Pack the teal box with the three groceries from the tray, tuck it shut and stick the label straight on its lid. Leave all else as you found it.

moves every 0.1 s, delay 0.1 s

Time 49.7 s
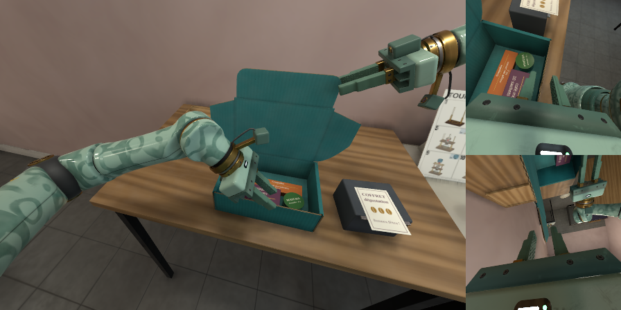C543 R554539346414545522476501403030e613535265 L524591310569571485478501402030e416569307 E514542

R476511506500500500478 L510521496
R482508504 L507516497
R489505502501500500500 L504510499500499500470
R495502498507501499500
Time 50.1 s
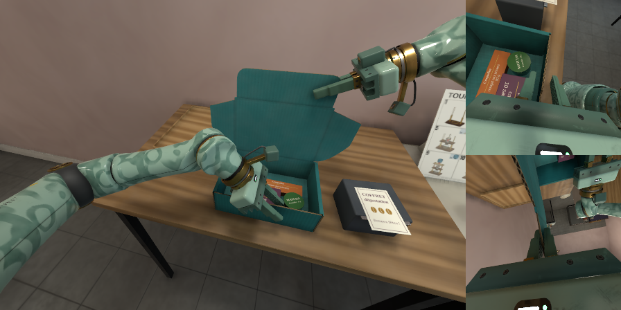C543 R545544349414545522476501403006e609538268 L528599309569571483475501403030e421573306 E514542

R498500495513500497500
R498500492517500495500
R498501491520500495500
R497501489522500495500
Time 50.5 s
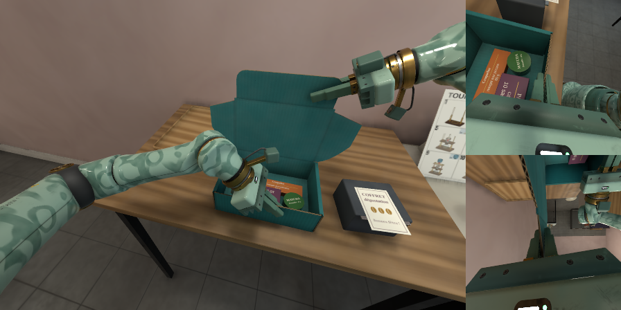C543 R544544347416544531476522405007e613540265 L528600309569571483476501403003e421574306 E514542

R497503489524500494500
R497504489527500493500
R498506490528500493500
R498507492529501493500
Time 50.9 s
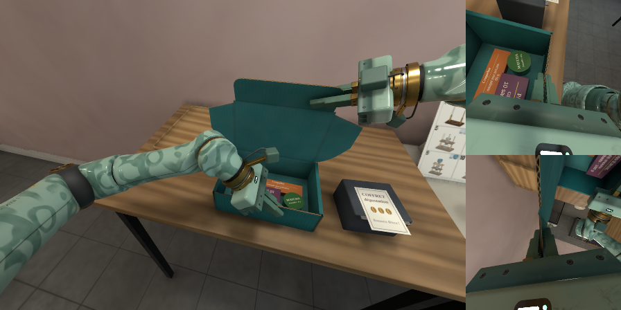C543 R543545343419539544479552417008e620545257 L528600309569571483476501403003e421574306 E514542

R499508495530501493500
R499509496531500493500
R499510497530500492500
R499510497530501492500
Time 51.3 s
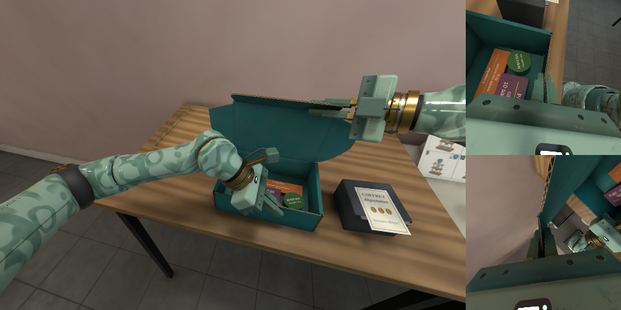C543 R542547340422524558487584447007e624553249 L528600309569571483476501403003e421574306 E514542

R499509498530501493500
R500509499529500494500
R499510500527500494500
R500509501525500494500
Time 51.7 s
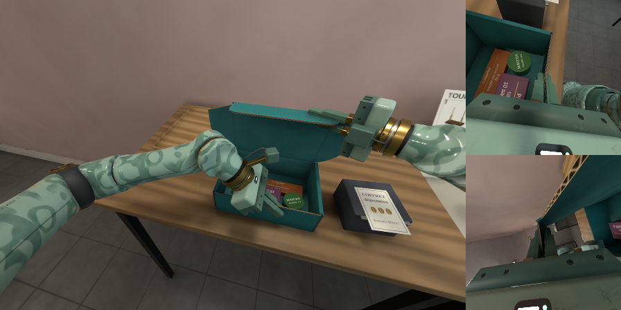C543 R542550338424506565497599488007e624563245 L528600309569571484476501403003e421574306 E514542

R499508501522500495500
R499508502520500495500
R499508502518500496500
R499508502517500496500
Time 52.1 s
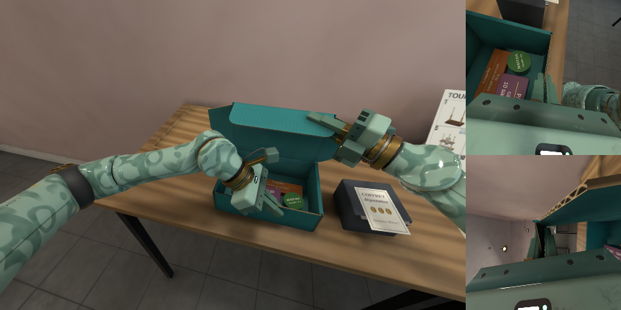C543 R542553339424490565505597522007e618578242 L528600309569571483476501403003e421574306 E514542

R499508503515500496500
R499507503508500498500
R499506502502500500500
hold
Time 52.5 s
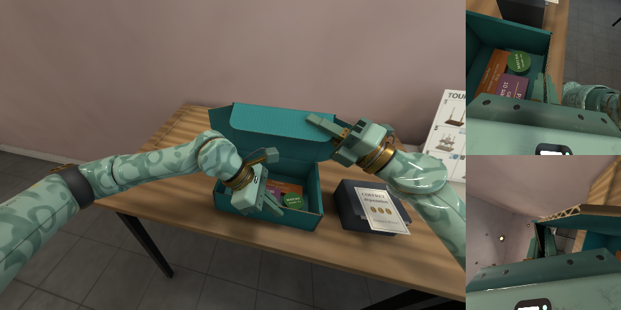C542 R542554339424480562510590542007e610589242 L528600309569571484476501403003e421574306 E514542

hold
R501504500494500501523
R502502498488500502500
R506496494479500505500
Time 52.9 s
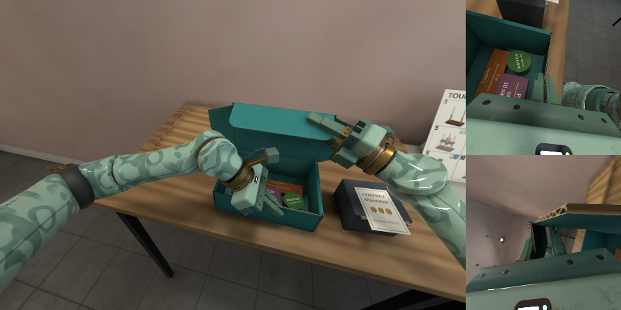C543 R542555339424482563509592537031e611589241 L529600309569571483476501403003e421574306 E514542

R512492488471500507500
R524488481467500508500
R532485477467500507500 L500499499500500500527
R532487481476498499500
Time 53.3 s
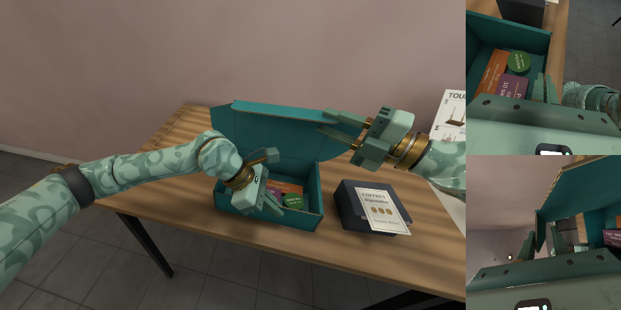C543 R549551333425501566499600497030e625569237 L529600309569571483476501403003e421574306 E514542

R528491489489495489500 L499499500
R520498500502493481500 L497496501
R512501506511492477500 L495490501
R508502508515491477500 L490480502
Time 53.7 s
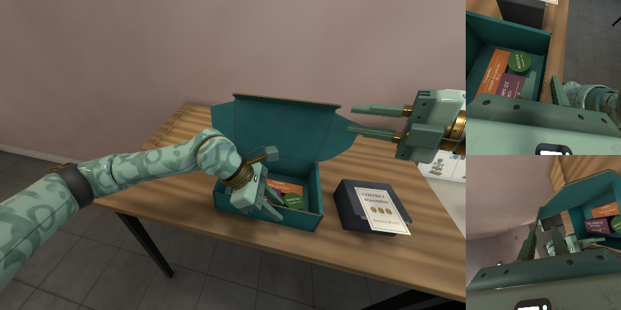C543 R559548329424521561514598484030e631556233 L528599309569571483476501403030e420573306 E514542

R508502507516490477500 L484472506
R508502506516489478500 L476469513
R508501505516487478500 L470469520
R508500505515486478500 L465471525500501499500
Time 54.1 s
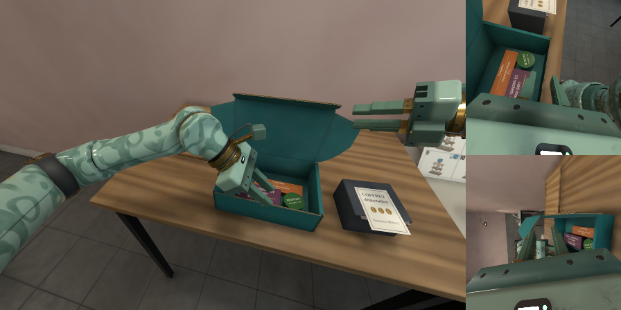C543 R563549333424534555549586514030e630554238 L520587313569571484476501403030e415567307 E514542

R509499504515486479500 L463473529
R509499502515485480500 L463473529
R510500502514483480500 L463473529
R510499502514482481500 L465472530501500500500
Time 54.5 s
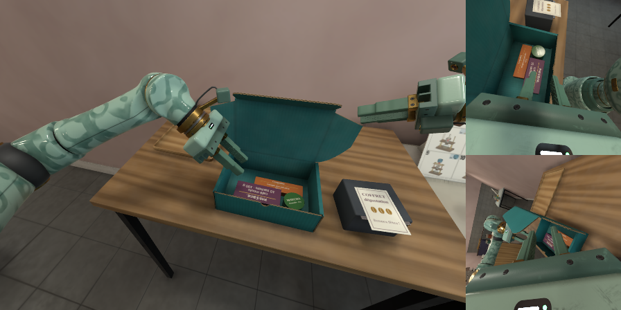C543 R567549335425547548566561544030e628550243 L504575325570570483475501403030e405559305 E514542

R509500503515481482500 L466470531
R510501504515480483500 L469467531
R510502504514480484500 L473466532500500499500
R509503505514479485500 L479469536
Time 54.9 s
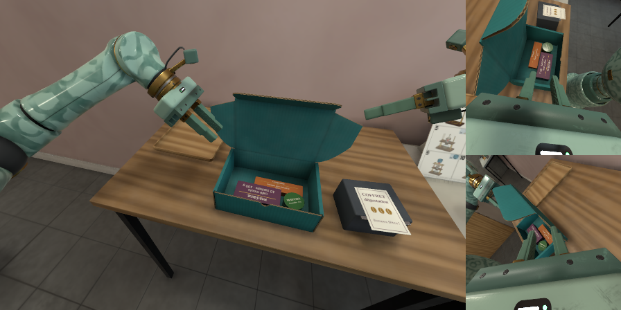C543 R572549336427557537561531573030e625545248 L489561339570569483475502403030e400551304 E514542

R509505506513477486500 L483475542
R510506507512477488500 L486485545501499499500
R509506506511479490500 L489496543
R506504504509484492500 L493501532
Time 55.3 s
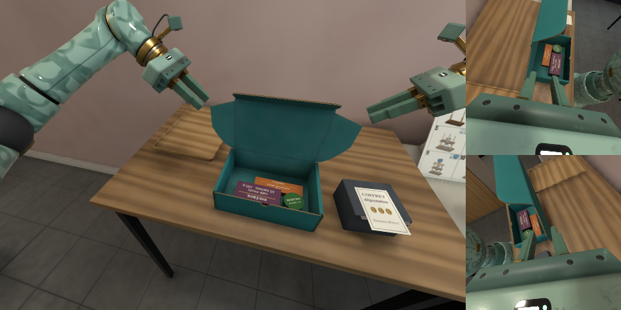C543 R576552339428565525537506593030e621540256 L482552357572568484475503403030e406542308 E514542

R503502502506490495500 L496502520
R501500501503495498500 L498502510
L500501503
R500500499
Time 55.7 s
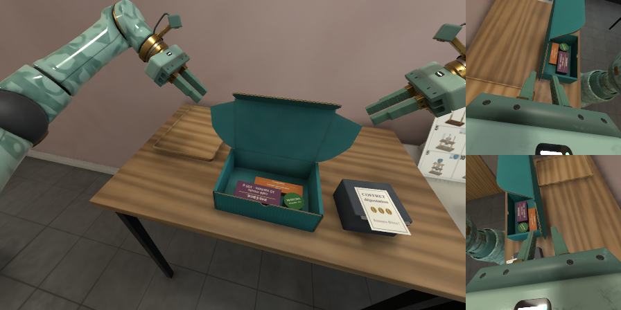C543 R577553340429568520524497597030e618537260 L480552364572568484476503403030e412539311 E514542

hold
L501500499
R498503499 L503503498
R495507499 L507506497
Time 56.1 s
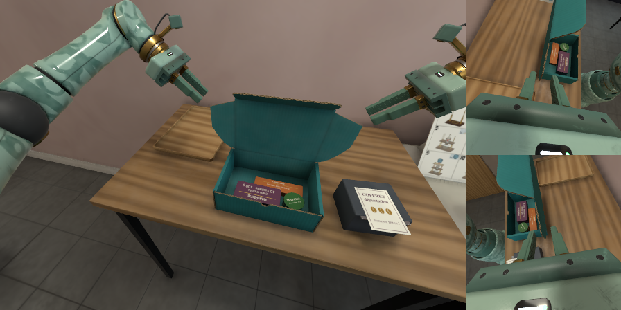C543 R577553340429568520525497597030e618537260 L480553364571568484476503403030e412539311 E514542

R491512499 L514511494501501500500
R487516500501501499500 L520516492
R484518501 L521518493501500499500
R485515503 L519517494
